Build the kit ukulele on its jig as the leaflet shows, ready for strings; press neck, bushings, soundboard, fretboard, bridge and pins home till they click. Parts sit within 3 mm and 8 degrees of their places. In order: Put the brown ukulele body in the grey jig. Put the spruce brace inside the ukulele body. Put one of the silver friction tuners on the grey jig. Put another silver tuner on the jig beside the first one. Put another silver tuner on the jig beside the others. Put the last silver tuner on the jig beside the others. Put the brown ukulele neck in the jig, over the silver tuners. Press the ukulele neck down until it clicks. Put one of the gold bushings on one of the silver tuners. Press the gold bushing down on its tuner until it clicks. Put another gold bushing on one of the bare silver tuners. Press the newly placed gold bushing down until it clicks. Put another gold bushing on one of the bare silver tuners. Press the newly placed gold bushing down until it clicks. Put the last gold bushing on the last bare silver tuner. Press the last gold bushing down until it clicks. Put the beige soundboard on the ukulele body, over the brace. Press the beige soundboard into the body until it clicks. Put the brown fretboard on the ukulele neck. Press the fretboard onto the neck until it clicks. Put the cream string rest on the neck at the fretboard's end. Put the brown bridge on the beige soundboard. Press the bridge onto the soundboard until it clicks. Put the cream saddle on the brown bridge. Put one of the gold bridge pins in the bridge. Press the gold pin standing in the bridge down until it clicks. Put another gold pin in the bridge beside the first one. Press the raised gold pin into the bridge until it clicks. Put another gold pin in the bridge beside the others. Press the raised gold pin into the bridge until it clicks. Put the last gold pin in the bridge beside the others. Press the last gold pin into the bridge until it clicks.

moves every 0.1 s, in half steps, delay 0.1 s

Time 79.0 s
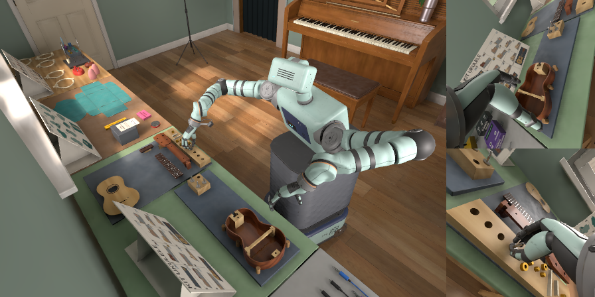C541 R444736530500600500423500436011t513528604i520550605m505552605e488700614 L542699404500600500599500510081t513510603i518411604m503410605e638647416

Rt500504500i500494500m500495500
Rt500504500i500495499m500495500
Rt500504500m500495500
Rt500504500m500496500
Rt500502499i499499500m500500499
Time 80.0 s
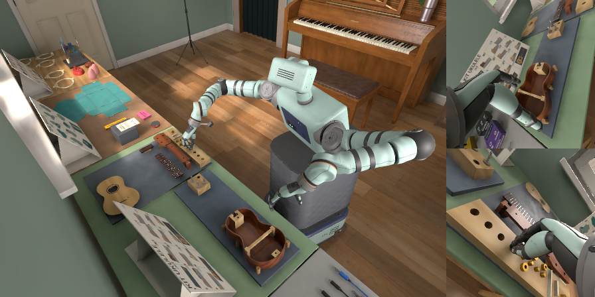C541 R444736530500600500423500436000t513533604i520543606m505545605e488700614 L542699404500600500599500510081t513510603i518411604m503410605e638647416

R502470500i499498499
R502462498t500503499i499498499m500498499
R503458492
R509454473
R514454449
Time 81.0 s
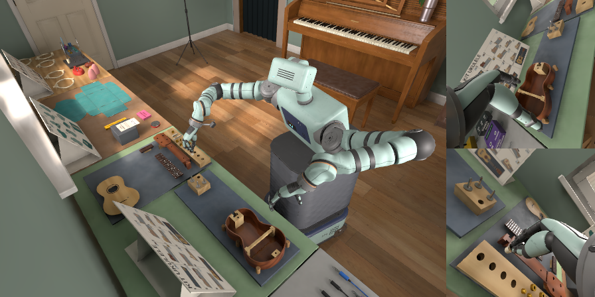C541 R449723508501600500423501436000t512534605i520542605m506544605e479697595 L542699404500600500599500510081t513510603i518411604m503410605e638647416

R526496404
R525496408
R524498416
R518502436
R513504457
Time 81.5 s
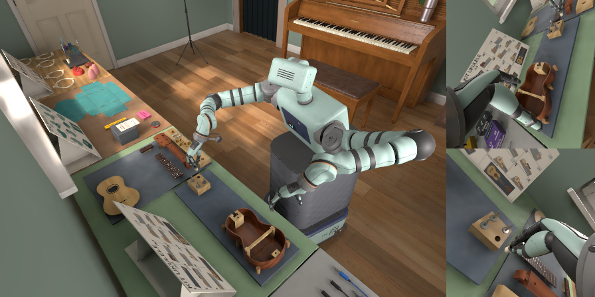C541 R456723482500600501423501436000t512534605i520541605m506544605e476697569 L542699404500600500599500510081t513510603i518411604m503410605e638647416

R506502481
R502498496
R502498502
hold
hold
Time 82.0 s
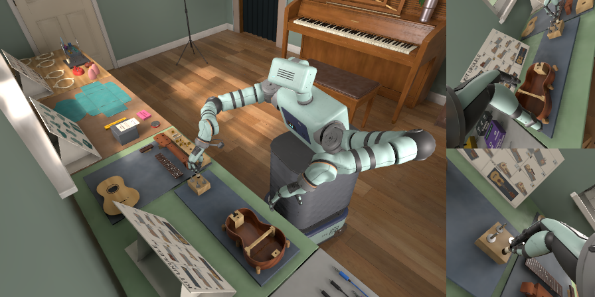C541 R458724476500600500423500436000t512534605i520541605m506544605e477697564 L542699404500600500599500510081t513510603i518411604m503410605e638647416

hold
R500496504
hold
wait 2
R502498504
R503502506496498500500
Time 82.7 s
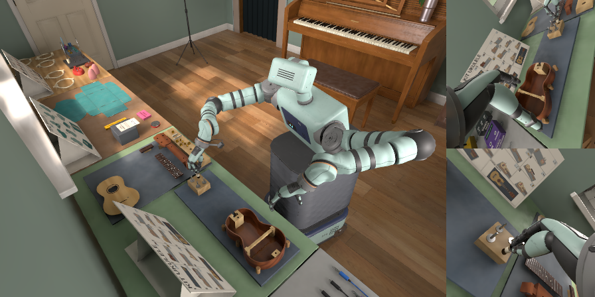C541 R458724476500600500423500436000t512534605i520541605m506544605e477697564 L542699404500600500599500510081t513510603i518411604m503410605e638647416

R505506507
R503506506
R502506502
R502508502
R502508502
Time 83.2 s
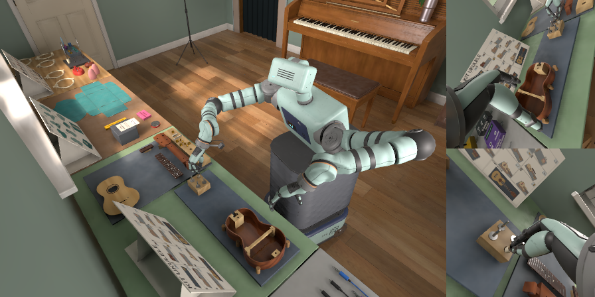C541 R458726476500600498424499435000t512534605i520541605m506544605e477699565 L542699404500600500599500510081t513510603i518411604m503410605e638647416

R502508502
R502508502
R500508502
R500508502
R502508504498500502500
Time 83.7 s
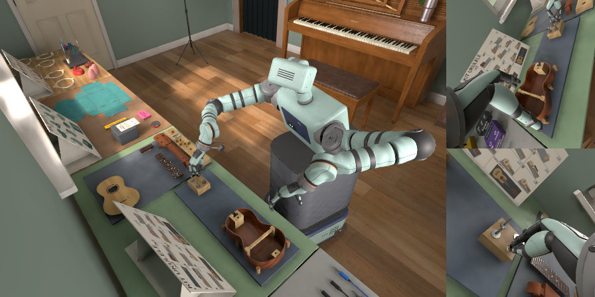C541 R458730476500600498424499435000t512534605i520541605m506544605e477701566 L542699404500600500599500510081t513510603i518411604m503410605e638647416

R502508504
R502506502
hold
hold
hold
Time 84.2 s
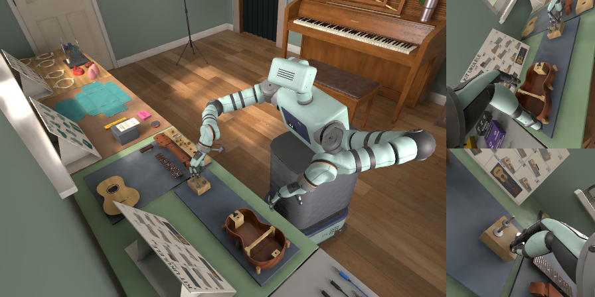C541 R458732476500600498424498435000t512534605i520541605m506544605e478703566 L542699404500600500599500510081t513510603i518411604m503410605e638647416

Rt500501500i500501500m500499500
Rt500496500i501506501m500504500
Rt500492500i501511501m500509500
Rt500491500i500509500m500509500
Ri500510500m500508500
Ri499505500m500504500
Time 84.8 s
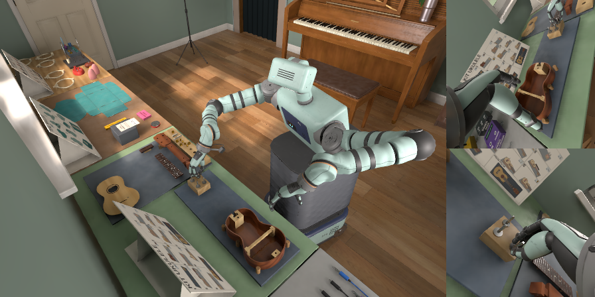C541 R458732476500600498424498435011t512528605i521550606m506552605e478703566 L542699404500600500599500510081t513510603i518411604m503410605e638647416

Rm500501500
hold
R502488502
R502474502
R502464502
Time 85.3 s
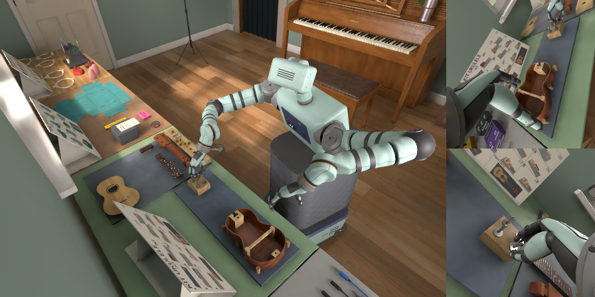C541 R458731476500600498424498435018t512524605i520555606m506555605e478703566 L542699404500600500599500510081t513510603i518411604m503410605e638647416

R500462502
R502472502
hold
hold
R499494506i500499500
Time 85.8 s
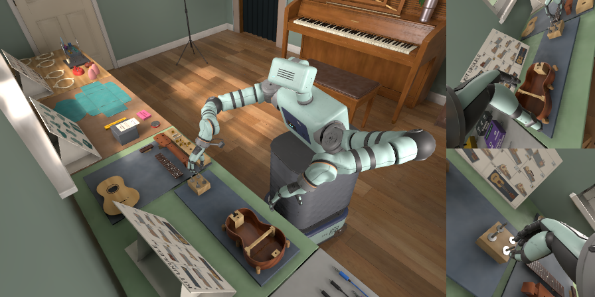C541 R458724476500600498424498435018t512524605i520555606m506555605e477699566 L542699404500600500599500510081t513510603i518411604m503410605e638647416

R490480517t500495500i500505500m500505500
R480468534t500489500i500511500m500511500
R462476560502502500500t500484500i500516500m500515500
R448490580t500486500i500513500m500513500
R441496590
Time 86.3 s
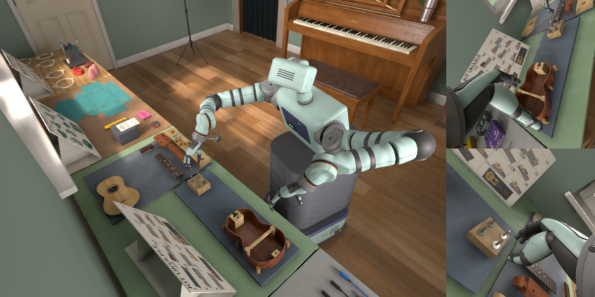C541 R453720484500600498423498436037t512515605i520565606m506564605e476696572 L542699404500600500599500510081t513510603i518411604m503410605e638647416

R439496591
R439496591
R439498591502500500500
R439498591e512506548
R439500589502502500500
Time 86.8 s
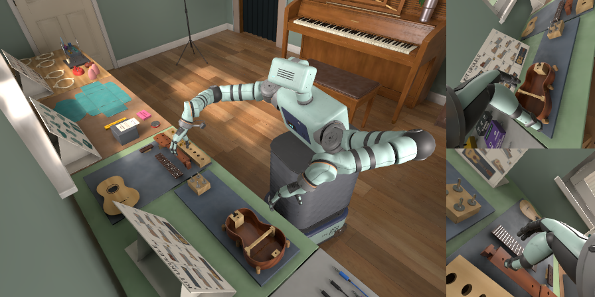C541 R436720508500600499423499436053t512506605i520572606m506572605e478696591 L542699404500600500599500510081t513510603i518411604m503410605e638647416

R443516584
R450532577
R465536556
R478532536502500500500
R490518517
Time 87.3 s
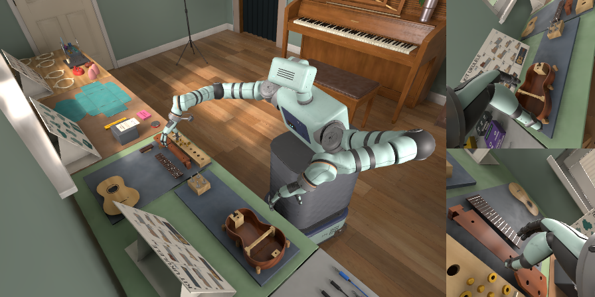C541 R421726529500600499423500436053t512506605i520572606m506572605e482699602 L542699404500600500599500510081t513510603i518411604m503410605e638647416

hold
hold
hold
hold
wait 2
R504496500
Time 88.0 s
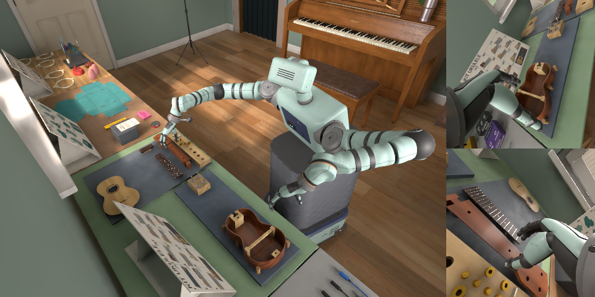C541 R419729531500600500423500436053t512506605i520572606m506572605e482700603 L542699404500600500599500510081t513510603i518411604m503410605e638647416

hold
R502498500
hold
Lt504498501i500498499
Lt528480501i501489495m500493499
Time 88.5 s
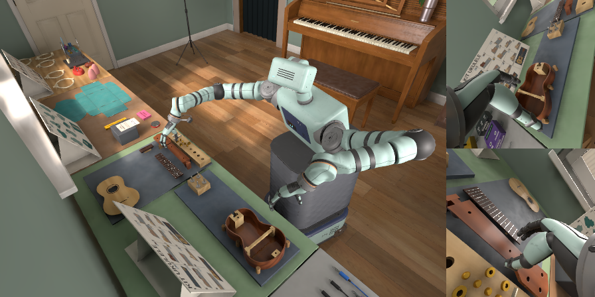C541 R420729531500600500423500436053t512506605i520572606m506572605e482700603 L542699404500600500599500510081t513510603i518411604m503410605e638647416

Lt548454491i503481490m500482495
Lt545432474i504472480m500473490
Lt514424461m500474487
Lt488442467m500481488
Lm500490492
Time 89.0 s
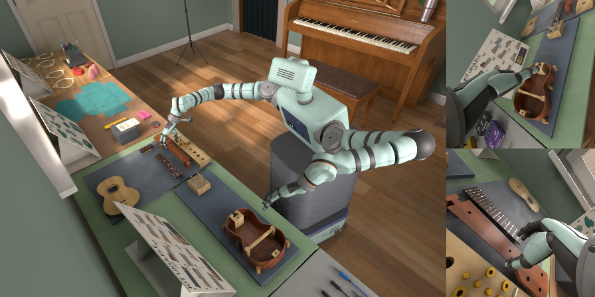C541 R420729531500600500423500436053t512506605i520572606m506572605e482700603 L542699404500600500599500510039t566434574i521385588m503381594e638647416

Lt490491496i500500499m500497497
Lt495503503i495517513m500516510
Lt494516509i493545521m500556514
Lt486528509i494564516m501582488
Lt476536502i498557505m502568465
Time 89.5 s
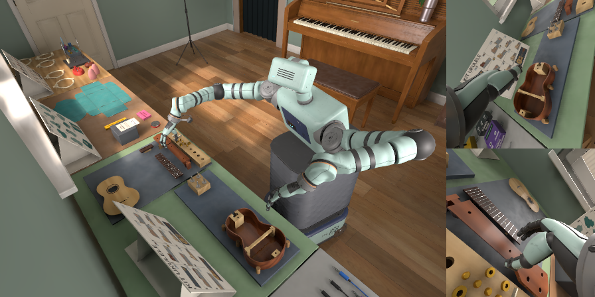C541 R420729531500600500423500436053t512506605i520572606m506572605e482700603 L542699404500600500599500510000t546424572i516413605m503411605e638647416

Lt477532495i500533497m502534463
Lt483520495
Lt490511496i500503499
Lt495504498m500500495
R502504502 Lt496502498
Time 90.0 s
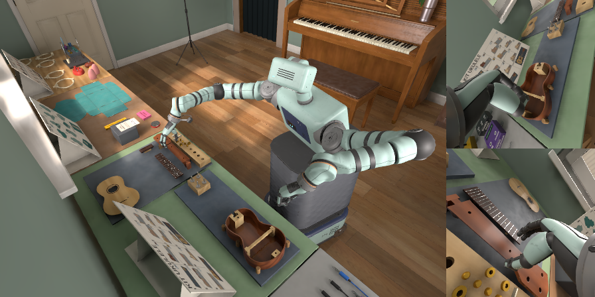C541 R420729531500600500423500436053t512506605i520572606m506572605e482700603 L542699404500600500599500510000t521462571i515459605m505463566e638647416

R500516502 Lt499501499
R498522500 Lt499501499
R500522500 Lt499500498
R502520500
R502516502
